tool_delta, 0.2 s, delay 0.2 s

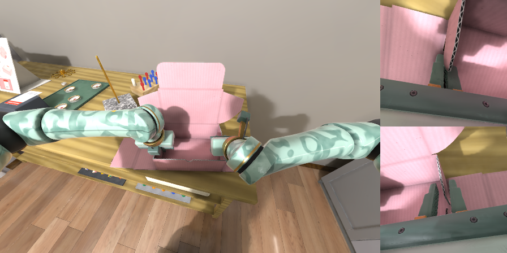R 113 360 287, -3 64 77, 100 1 3, 20. L -106 408 276, 1 95 30, 100 -1 -2, 3. Base. Head 0 46. Camera 427, 0 72 70, 100 0 0

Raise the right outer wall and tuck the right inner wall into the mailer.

R510510467500474501500 L496500514501503500497 B500500500 E500500
